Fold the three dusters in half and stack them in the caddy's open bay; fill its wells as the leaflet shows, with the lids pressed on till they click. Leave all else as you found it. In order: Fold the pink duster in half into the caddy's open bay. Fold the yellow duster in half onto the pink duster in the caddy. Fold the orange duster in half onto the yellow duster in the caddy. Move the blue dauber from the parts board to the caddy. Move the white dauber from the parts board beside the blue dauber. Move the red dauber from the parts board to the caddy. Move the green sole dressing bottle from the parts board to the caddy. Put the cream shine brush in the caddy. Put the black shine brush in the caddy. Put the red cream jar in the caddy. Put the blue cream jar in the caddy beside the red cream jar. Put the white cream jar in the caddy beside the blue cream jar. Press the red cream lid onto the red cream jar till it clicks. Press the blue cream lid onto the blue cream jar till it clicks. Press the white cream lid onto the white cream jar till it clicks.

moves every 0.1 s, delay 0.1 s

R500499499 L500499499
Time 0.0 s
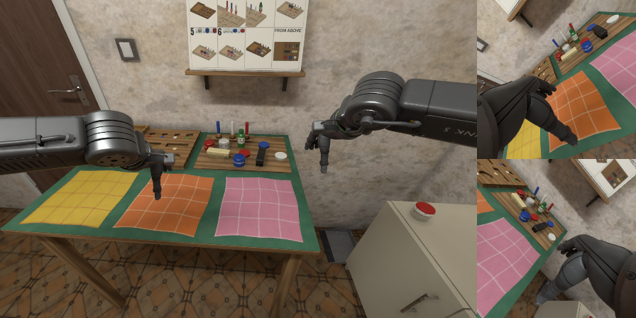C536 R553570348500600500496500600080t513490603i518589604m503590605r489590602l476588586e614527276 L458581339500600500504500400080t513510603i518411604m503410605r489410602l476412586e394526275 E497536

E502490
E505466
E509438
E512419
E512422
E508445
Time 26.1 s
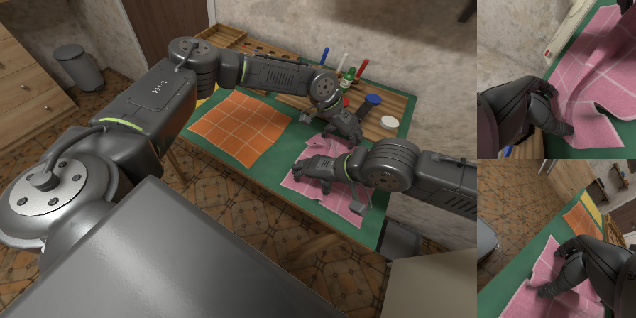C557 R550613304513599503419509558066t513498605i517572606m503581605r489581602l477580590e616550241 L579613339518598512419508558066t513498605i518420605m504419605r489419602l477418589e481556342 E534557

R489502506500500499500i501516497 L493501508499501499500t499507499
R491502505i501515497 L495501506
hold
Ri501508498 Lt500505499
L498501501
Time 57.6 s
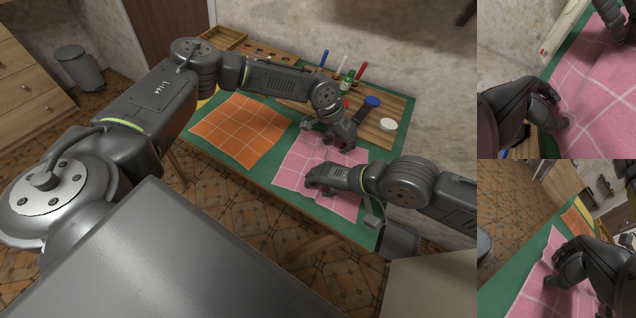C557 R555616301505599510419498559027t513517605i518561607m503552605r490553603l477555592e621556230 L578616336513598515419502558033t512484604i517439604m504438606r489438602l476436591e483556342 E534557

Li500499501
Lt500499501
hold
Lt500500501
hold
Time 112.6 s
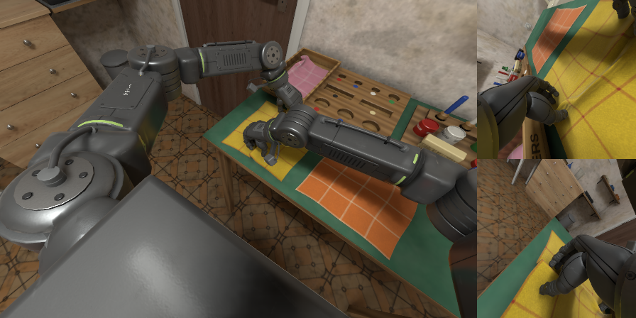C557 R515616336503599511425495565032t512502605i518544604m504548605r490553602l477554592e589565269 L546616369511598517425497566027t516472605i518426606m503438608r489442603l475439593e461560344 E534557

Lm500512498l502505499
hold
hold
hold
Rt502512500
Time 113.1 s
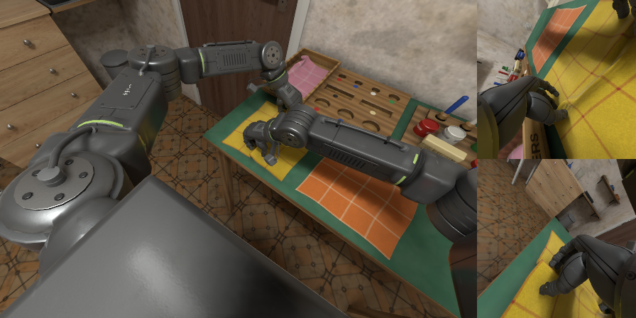C557 R515616336503599511425495565032t512501605i518544604m504548605r490553602l477554592e589565269 L546616369512598517425497566020t516472605i518426606m503452606r490447602l477445592e461560344 E534557

Rt503525500
Rt503525501
Rt503524501
Rt503523499
hold
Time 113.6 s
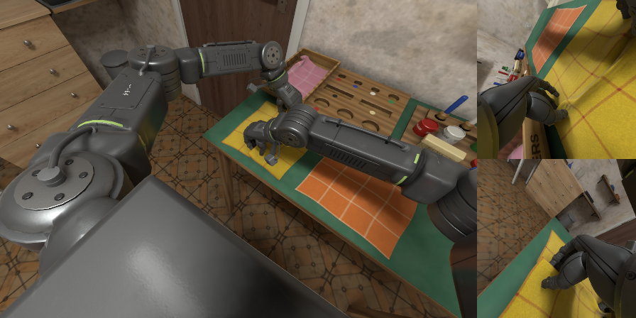C557 R516616336503599511425495565022t513511606i518544604m504548605r490553602l477554592e589565270 L546616370511598517425497566019t516472605i518427606m503452606r490447602l477445592e461560344 E534557

hold
hold
hold
hold
hold
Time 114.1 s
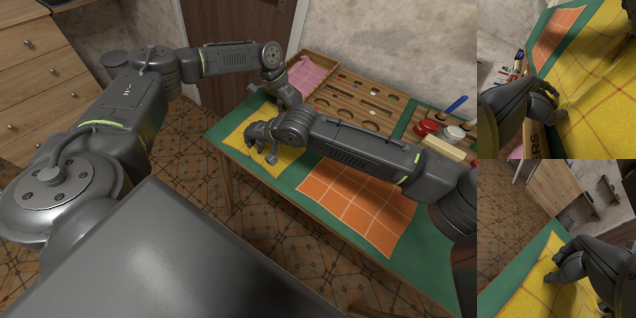C557 R516615336503599511424495565014t513519607i518544604m504548605r490553602l477554592e589565270 L546616370511598517425497566019t516472605i518427606m503452606r490447602l477445592e461560344 E534557

hold
hold
hold
R498502500
R498501500
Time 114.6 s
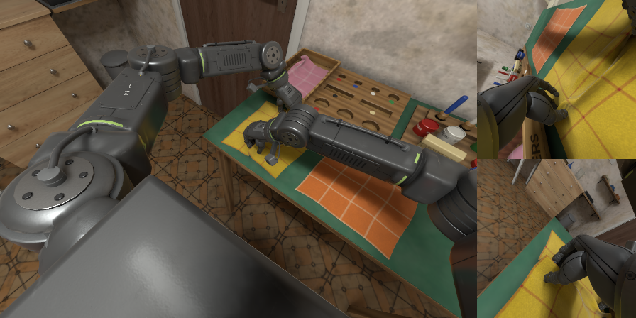C557 R516615336503599511424495565013t513520607i518544604m504548605r490553602l477554592e589565269 L546616370511598517425497566019t516472605i518427606m503452606r490447602l477445592e461560344 E534557

hold
hold
R499501500
L498502500
hold
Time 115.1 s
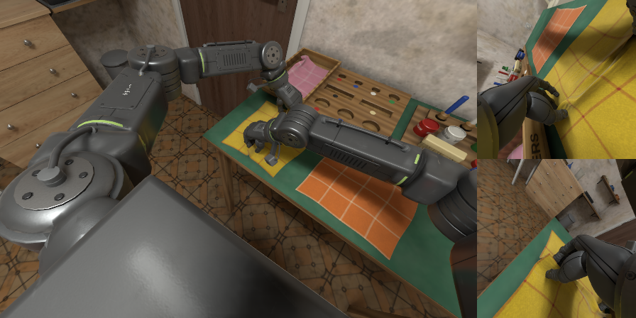C557 R516616336503599512424495565006t514527606i518544604m504548605r490553602l477554592e590565269 L546616369511598517425497566019t516472605i518427606m503452606r490447602l477445592e461560344 E534557

hold
R499501500
hold
hold
L498502501499500502500
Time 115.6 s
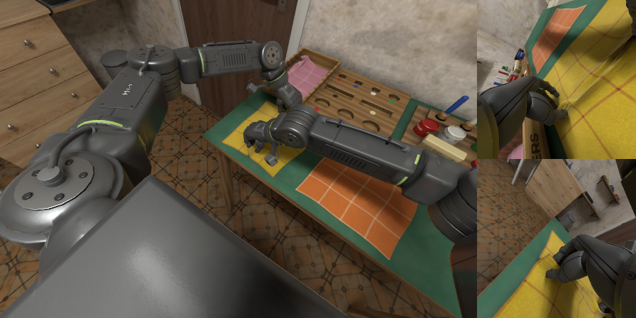C557 R516616336503599512424494565006t514527606i518544604m504548605r490553602l477554592e590565269 L546616369511598517425497566019t516472605i518428606m503452606r490447602l477445592e461560344 E534557

L499502502496500504500
L499502502494500507500
L500502502493499508500i500509500
L499502502494499507500
L499502502496499505500
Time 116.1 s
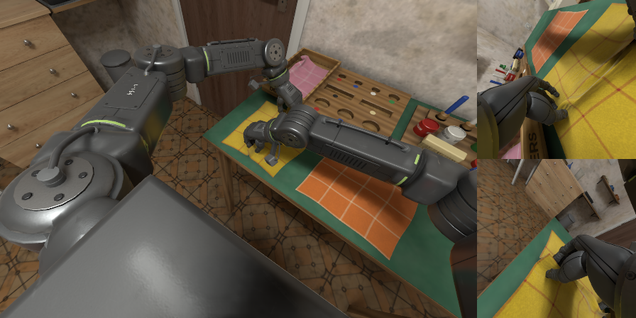C557 R516616336503599512424494565006t514527606i518544604m504548605r490553602l477554592e590565269 L545616370506599511425497566019t516472605i518428606m503452606r490447602l477445592e465560344 E534557

hold
hold
L498502500
hold
hold
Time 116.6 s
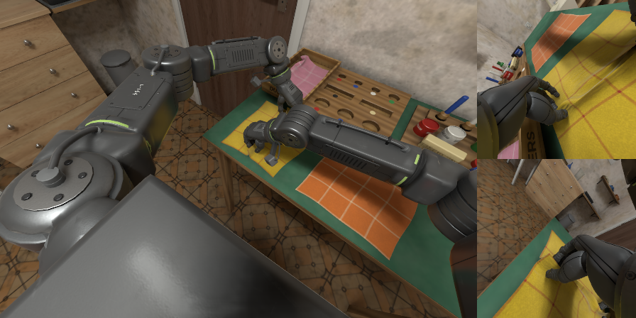C557 R516616336503599512424494565006t514527606i518544604m504548605r490553602l477554592e590565269 L545616370502600507424497565019t516472605i518429606m503452606r490447602l477445592e468560344 E534557

hold
Li500512500
Li501508502
Li501510501
Li501512501
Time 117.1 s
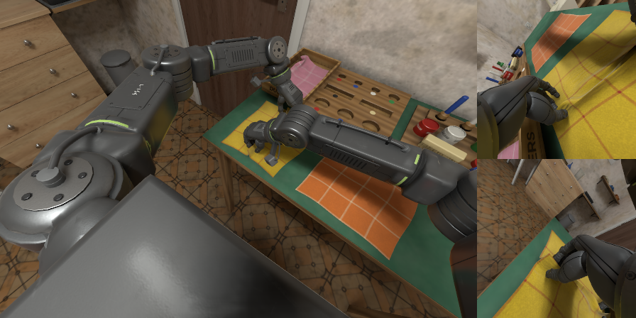C557 R516616336503599512424494565006t514527606i518544604m504548605r490553602l477554592e590565269 L545616370502600508424497565018t516472605i518430607m503452606r490447602l477445592e468560344 E534557

Li500516499
hold
Li500517499
Li500516498
Li500516498
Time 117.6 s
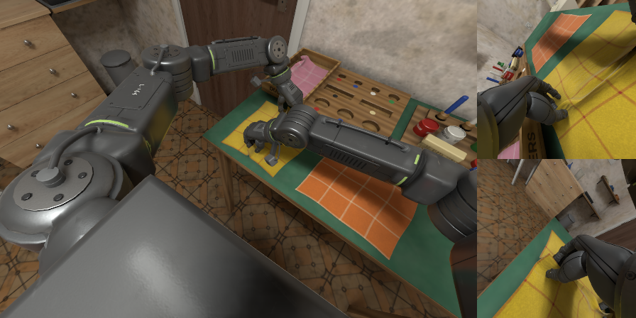C557 R516616336503599512424494565006t514527606i518544605m504548605r490553602l477554592e590565269 L546616370502600507424497565016t516472605i518434608m503452606r490447602l477445592e468560344 E534557

Li499517498
Li499515498
Li499516497
Li499516497
hold
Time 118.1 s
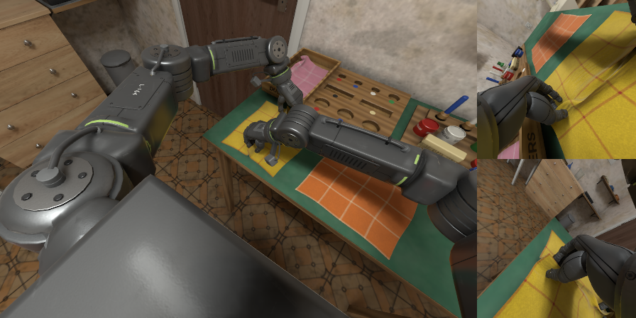C557 R516616336503599512424494565006t514527606i518544605m504548605r490553602l477554592e590565269 L545616370502600507424497565011t516472605i518444608m503452606r490447602l477445592e468560344 E534557

Li500512497
hold
hold
hold
Li499505498
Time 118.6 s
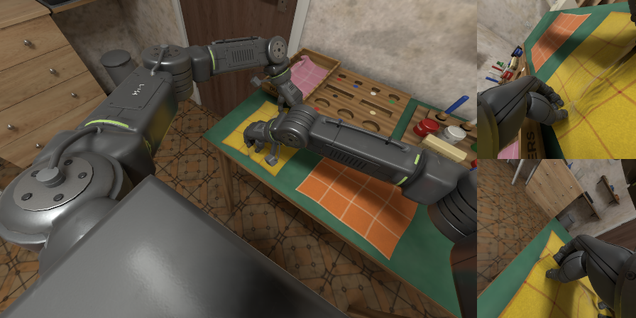C557 R516616336503599512424494565006t514527606i518544605m504548605r490553602l477554592e590565269 L545616370502600508424496565007t516472605i518451606m503452606r490447602l477445592e468560344 E534557

hold
hold
hold
L499501500
hold
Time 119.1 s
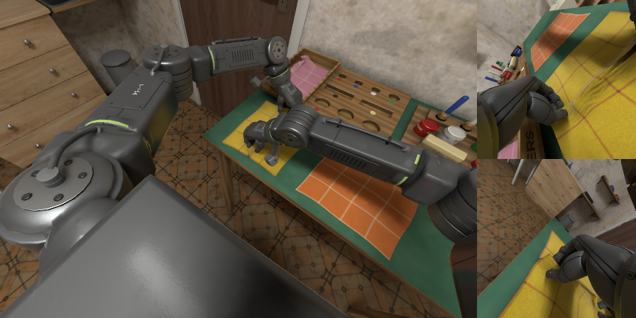C557 R516616335503599511424494565006t514527606i518544605m504548605r490553602l477554592e590565269 L545616370502600508424496565006t516472605i518454605m503452606r490447602l477445592e468560344 E534557

L499502500
hold
hold
hold
R499501500500500499500 L499501500499501499500
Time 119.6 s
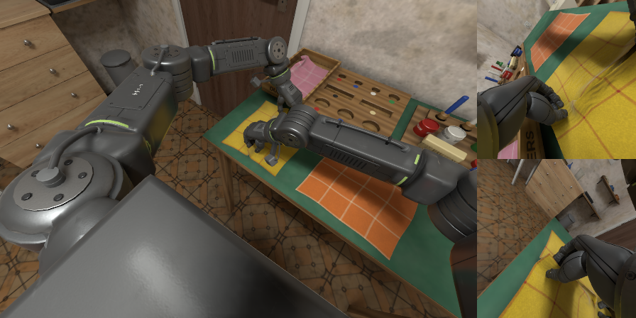C557 R516616336503599512424494565006t514527606i518544605m504548605r490553602l477554592e590565269 L545616370502600508424496565006t516472605i518454605m503452606r490447602l477445592e468560344 E534557

L499500500499501498500
R499500500499500498500 L499500500498501498500
L499500500498500498500
R499500500499500499500
hold
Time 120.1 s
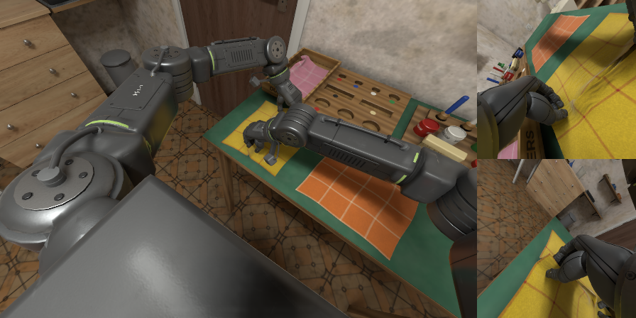C557 R516616335505599510424497565006t514528606i518544605m504548605r490553602l477554592e589564269 L545616370504600506425499566005t517472605i518454605m503452606r490447602l477445592e468561343 E534557

R500499499 L500500499500500499500
R500499499
hold
hold
hold
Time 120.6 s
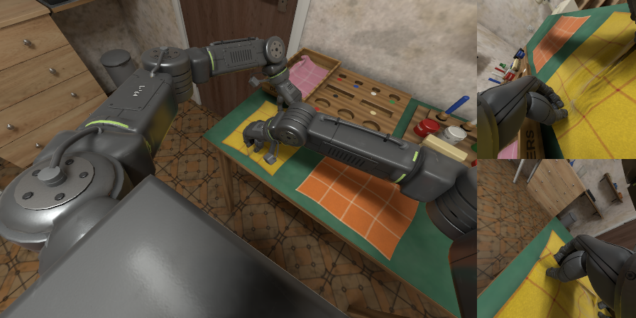C557 R516616335505599510424497565004t515530605i518544605m504548605r490553602l477554592e589564269 L545616370505600505425500566005t517472605i518454605m503452606r490447602l477445592e468561343 E534557

Rt502511497i499494497m500490494r500497500l500498500
hold
Rm500492494r500498500
Rt502509497i500493496m500496496
hold
